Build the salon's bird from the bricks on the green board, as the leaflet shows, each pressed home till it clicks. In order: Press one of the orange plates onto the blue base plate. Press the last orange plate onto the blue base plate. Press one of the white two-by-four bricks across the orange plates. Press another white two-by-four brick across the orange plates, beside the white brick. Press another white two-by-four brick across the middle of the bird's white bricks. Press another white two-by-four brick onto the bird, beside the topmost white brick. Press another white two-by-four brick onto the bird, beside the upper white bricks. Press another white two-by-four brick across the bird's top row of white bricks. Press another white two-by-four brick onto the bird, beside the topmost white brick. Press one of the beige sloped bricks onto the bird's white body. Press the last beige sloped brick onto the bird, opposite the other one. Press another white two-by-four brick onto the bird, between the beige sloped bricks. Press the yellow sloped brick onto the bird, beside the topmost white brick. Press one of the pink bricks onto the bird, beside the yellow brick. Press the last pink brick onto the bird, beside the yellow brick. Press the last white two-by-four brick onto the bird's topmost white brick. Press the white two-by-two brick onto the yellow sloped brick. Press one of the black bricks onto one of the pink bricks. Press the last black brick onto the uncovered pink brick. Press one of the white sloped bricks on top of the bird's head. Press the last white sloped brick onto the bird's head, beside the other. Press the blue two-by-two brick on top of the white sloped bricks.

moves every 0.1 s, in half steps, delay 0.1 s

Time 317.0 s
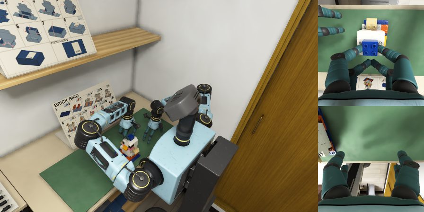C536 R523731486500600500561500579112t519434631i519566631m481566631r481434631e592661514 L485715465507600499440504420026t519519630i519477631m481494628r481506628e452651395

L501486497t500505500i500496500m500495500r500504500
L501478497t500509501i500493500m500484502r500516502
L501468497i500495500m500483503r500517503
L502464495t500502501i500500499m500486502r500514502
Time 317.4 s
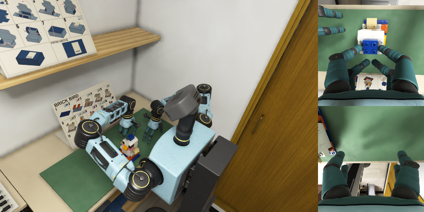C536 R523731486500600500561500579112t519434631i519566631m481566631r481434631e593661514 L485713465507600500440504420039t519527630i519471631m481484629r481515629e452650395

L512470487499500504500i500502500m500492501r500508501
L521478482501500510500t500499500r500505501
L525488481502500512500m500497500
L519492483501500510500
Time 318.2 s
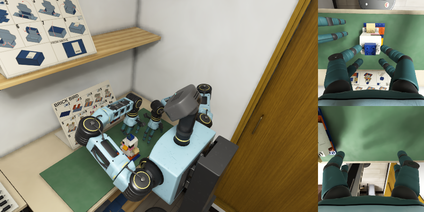C536 R523731486500600500561500579112t519434631i519566631m481566631r481434631e592661514 L489707461500600500440500420039t519528631i519472631m481472631r481527631e453646394

hold
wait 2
Lt500496501i500501501m500501501r500499501
Lt500483503i500504503m500504504r500495503
Lt500464500i500510507m500506507r500490507
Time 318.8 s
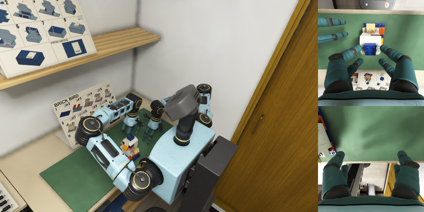C536 R523731486500600500561500579112t519434631i519566631m481566631r481434631e592661514 L489707462500600500440500420033t519522633i519473632m481473633r481526632e453646394

Lt500450491i500514507m500513507r500486507
Lt500454483i500514505m500514504r500487505
Lm500510501
Lt500481488m500505500
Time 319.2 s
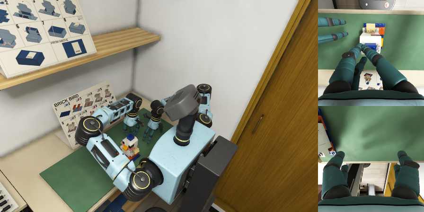C536 R523731486500600500561500579112t519434631i519566631m481566631r481434631e592661514 L489707462500600500440500420000t519481630i519471641m481486640r481513640e453646394

Lt499491493i500512500
Lt495496495i500518495m500504495r500493495
Lt490505499i500518483m500501484r500499483
Lt486514501i500514470m500499471r500500471
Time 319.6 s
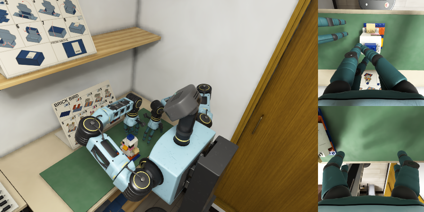C536 R523731486500600500561500579112t519434631i519566631m481566631r481434631e592661514 L489707462500600500440500420000t515485630i519476639m481491635r481506635e453646394

Lt489513501i500509471m500497474r500506473
hold
Lt496507500m500497492
Lt497504501i500498497m500497497r500504497
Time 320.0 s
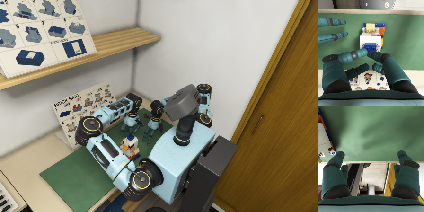C536 R523731486500600500561500579112t519434631i519566631m481566631r481434631e592661514 L489707462500600500440500420000t503498631i519485611m481488610r481512609e453646394

Li500500497m500499497r500501497
L501502497i500501497m500500497r500500497
L501508497t499499500i500502496
L501514497
L501518496i500501498m500500499e501502502
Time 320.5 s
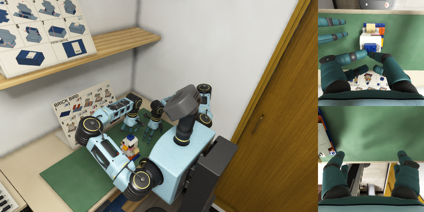C536 R523731486500600500561500579112t519434631i519566631m481566631r481434631e592661514 L490708462500600500440500420000t501501632i519486607m481487606r481512606e453646394

L499516496i500501499
L499514498
L501512497
L501512497
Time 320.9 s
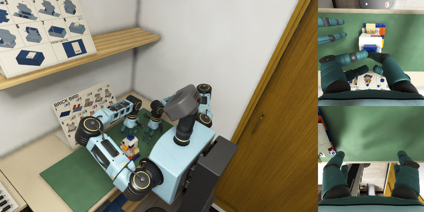C536 R523731486500600500561500579112t519434631i519566631m481566631r481434631e592661514 L489711462500600500440500420000t501499632i519487606m481487605r481512606e453646395

L501514497
L501516497t500501501
hold
L504516499
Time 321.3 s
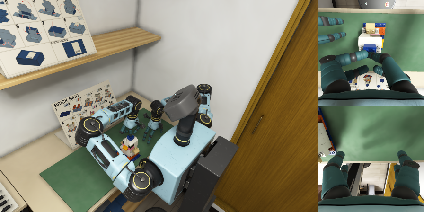C536 R523731486500600500561500579112t519434631i519566631m481566631r481434631e592661515 L489711461500600500440500420000t501497631i519487606m481487605r481512606e453646395

L504514499t500504502
L504506499
L504498499t500505502
L504490499
L501480497
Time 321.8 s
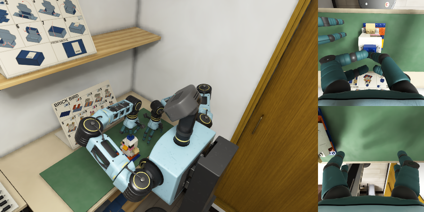C536 R523732486500600500561500579112t519434631i519566631m481566631r481434631e592661514 L489710462500600500440500420000t501499632i519487606m481487605r481512606e453646395

L501472496t500503501
L501474496t500499500
Lt500498499
hold
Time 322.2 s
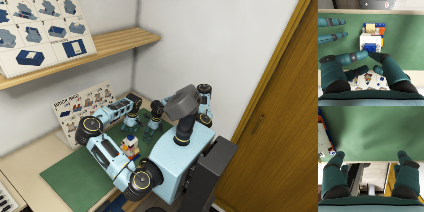C536 R523731486500600500561500579112t519434631i519566631m481566631r481434631e592661514 L490707461500600500440500420000t501501633i519487606m481487605r481512606e453645394

hold
hold
L494498487
L484498478
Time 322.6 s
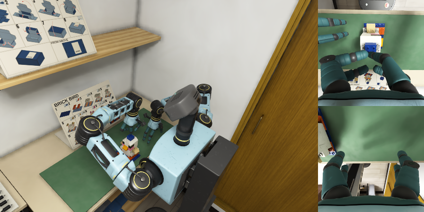C536 R523731486500600500561500579112t519434631i519566631m481566631r481434631e592661515 L489706461500600500440500420000t501500632i519487606m481487605r481512606e453645394

L468498458
L453500438e464496438
L437500416e455496414
L426498403e454500397
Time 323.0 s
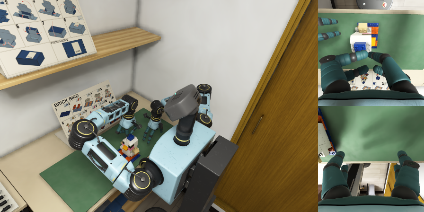C536 R523731486500600500561500579112t519434631i519566631m481566631r481434631e592661514 L482706452500600501440500420000t501500632i519487606m481487605r481512606e447644384

L425498401e458504392
L432498407e468506397
L443498420
L454498435
